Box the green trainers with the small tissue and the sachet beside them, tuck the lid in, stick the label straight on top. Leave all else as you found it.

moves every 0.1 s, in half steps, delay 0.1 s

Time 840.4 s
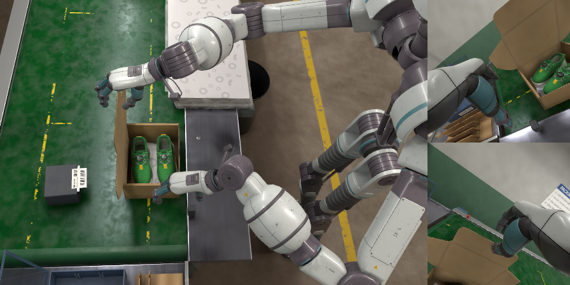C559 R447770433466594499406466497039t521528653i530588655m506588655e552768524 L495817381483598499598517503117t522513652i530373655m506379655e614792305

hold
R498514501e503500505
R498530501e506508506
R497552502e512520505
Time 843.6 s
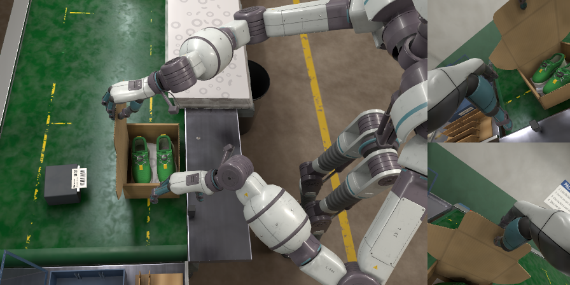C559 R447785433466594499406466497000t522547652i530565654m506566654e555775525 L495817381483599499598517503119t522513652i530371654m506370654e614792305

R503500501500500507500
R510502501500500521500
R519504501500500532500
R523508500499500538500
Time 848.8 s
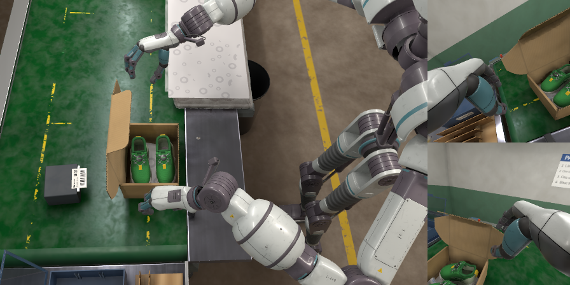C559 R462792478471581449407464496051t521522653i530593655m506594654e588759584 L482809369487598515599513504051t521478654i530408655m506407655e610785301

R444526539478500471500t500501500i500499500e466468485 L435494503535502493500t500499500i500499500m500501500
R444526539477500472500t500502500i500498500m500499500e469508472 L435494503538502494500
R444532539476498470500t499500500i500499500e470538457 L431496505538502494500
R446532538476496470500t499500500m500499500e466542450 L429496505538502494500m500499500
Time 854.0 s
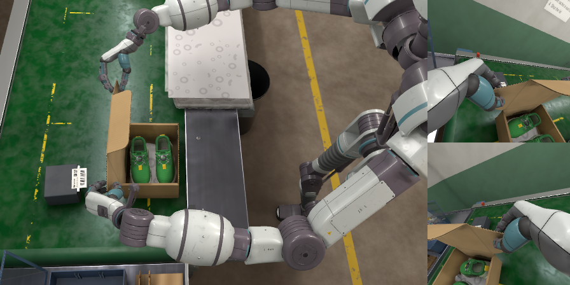C559 R439814481509564424401511497011t522544652i530574654m506576654e568765560 L441814387506564577599489502016t522460653i530424655m506424655e578787335

Rt501510497i500493498m500496499 Lt499500500i501500500m500501500
Rt501516495i499489497m500494498 Lt500498500i500502500m500502500
Rt502520492i499487495m500493497 Lt501491497i500507498m501504499
Rt502519492i499487494 Lt503477491i499516494m501509496
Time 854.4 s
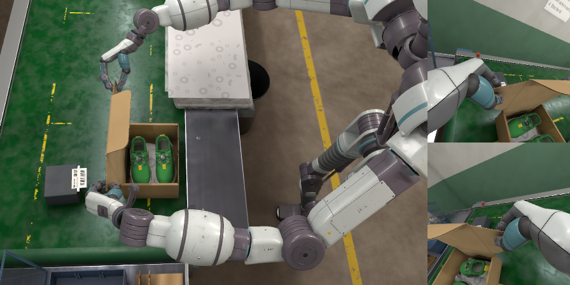C559 R439814481509564424401511497000t522550651i530569653m506571653e568765560 L441814387506564577599489502004t522453652i530429653m506428654e578787335

Rt503520492i500485494m501494498 Li499514494
R501500502500504500500 L503500501500496500500i499514494m500507497
R505498501500510500500 L507498500500490500500t502481492
R514498501501518502500t502520492i499484494m500493498e519480537 L514498501498482501500
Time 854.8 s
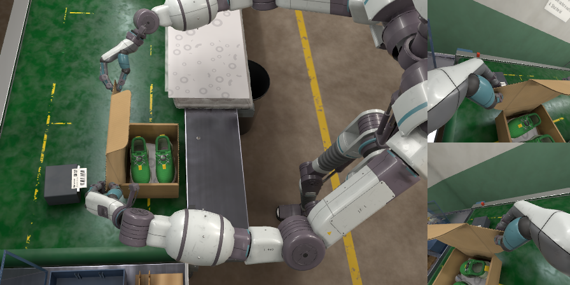C559 R439814481508564424401511499000t522551651i530568653m506570653e568765560 L441814387505564577599489503000t522449650i529431653m506430653e578788334

R522498499502526503500e527472549 L522498501497474502500t503480492i500514495
R527498498502530503500e532486546 L525498504498470504500m500508497
R527500496502530503500t502522491m500493497e534506534 L526498505498468504500
R526500494502530503500e533518525 L524500505498468504500
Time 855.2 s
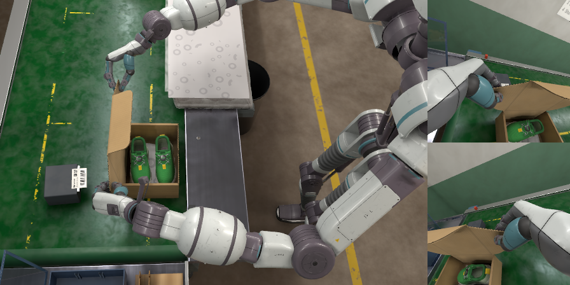C559 R442814481494566425402509515000t522550651i530567653m506570654e573761569 L444814387491566575598490520000t522449651i530432653m506430653e587793329

R525500492502532503500 L523500507498468504500
R527502491502534503500 L525502511498468504500
R528502488502536503500 L529500513498464504500
R530502485500538504500t503522491m501491496 L531502517499462505500
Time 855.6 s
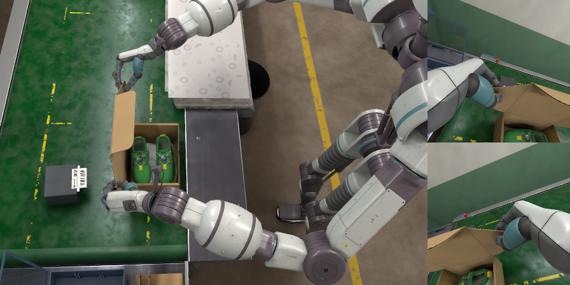C559 R447813481476567429407506537000t522551651i530567653m506571654e580767573 L449813388473567569591494542000t521449651i530433653m505429654e596800328

R531504482500538504500 L532502519499462505500e539556547
R530504480500540504500 L531504521499462505500e534556559
R529506478500540504500 L528504523500460504500e531556572
R528506477501540506500 L526506524500460504500
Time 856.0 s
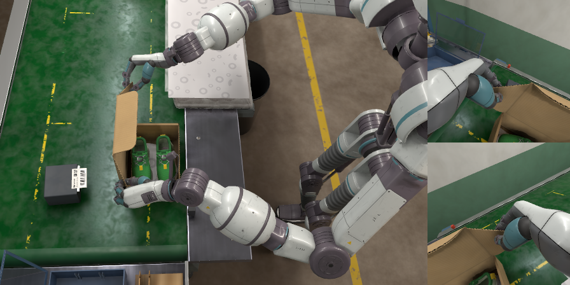C559 R452813479455566439421502561000t521551651i530567654m507571654e586780569 L454813390452566558576498564000t521449651i530432653m505429654e605811336

R527508475500538504500e500552449 L527506526500462504500
R524508474500538504500e494546446 L525508527499464505500
R523508472500532504500t502511496i499492497m500495498 L522508526499468503500t502490496i500507497m501505498
R521508472499524503500t500499500i500499500m500499500 L519508528499474503500t499500500i500501500m500499500
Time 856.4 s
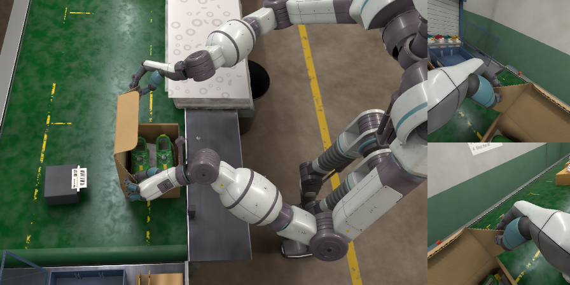C559 R457813476438563454440499580000t522551651i530568654m507571654e587790560 L459813394436563544557501582000t521449651i530432653m505430654e610821352

R519508473501516502500i500501500m500501500 L516506528499484503500t500501500i500499500
R516508472500506500500 L514506529
R515508470502498499500i500499499 L513506527499502498500
R513506471501492497500 L513506530499508498500m500499500
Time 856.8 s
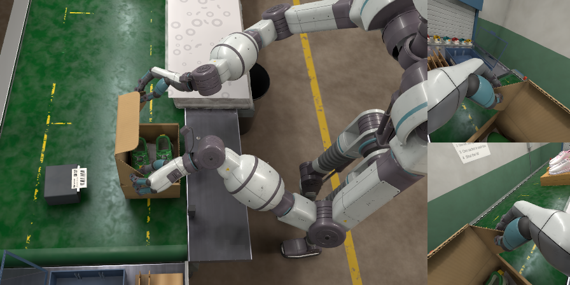C559 R461814471431562462450498586001t522550651i531571654m507572654e587796553 L463814398429562535546502589002t521450651i530429654m505428654e613825362

R513506471501490497500t500497500i500501499m500504500 L511504531499512498500t500503500i500499499m500496500e505500493
R512504470501490497500t500490500i500506499m500508500e497498499 L509504532501512497500t499510501i500494499m500492500e502498492
R510502466501490497500t500493500i500503499m500504500e494496497 L507502533501510497500t499507500i500498499m500497500e500498496
R509500464501490497500t500491501i499505500m500505500e493498495 L509500534501510497500t500509501i500495500m500495500e498500501
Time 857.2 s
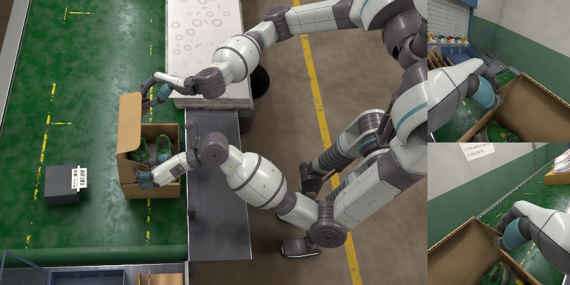C559 R464814465434562458445498584008t522546651i531574654m507575654e587796553 L466814404432562539551502586009t521454651i530425654m505425654e614826362

R508502465501490497500i499504500e493500492 L507500535499510498500i500497500e497500502
R507500464501490497500t500492501i499507500m499507500e490500492 L505498536499510498500t501508501i499493500m500494500e492498502
R502498468500488496500t500495501m499505501 L501496534501512497500t500505501i499496500m501496501
R501498474500488496500t500493501i500506500m499507501 L500496528501514495500t500507501i500495500m501494501
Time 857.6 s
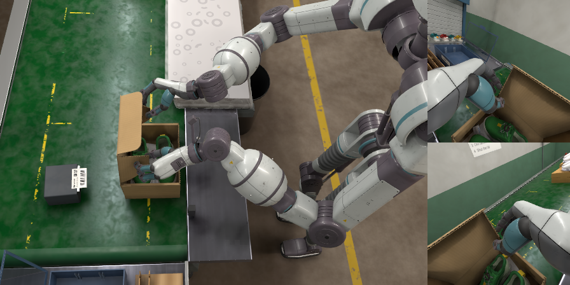C559 R466814458438563454439498580025t522537652i530583654m506581654e585796551 L467814412436563543557502582026t521463652i530415654m505419654e613826363

R502494496500488496500t500492501i500507500m500508501 L502496503500512493500t500509501i500494500m500492501
R510492529500488493500t500489500i500510500m500510500 L511494471500510493500t500511500i500490499m500490500
R510488561499486491500t500497500i500501500m500502500e521462569 L512488442500514493500t500502500i500499500m500498500
R505482571499482494500t500497500i500501500m500502500e524448581 L507482429501520495500t500502500i501499500m500498500
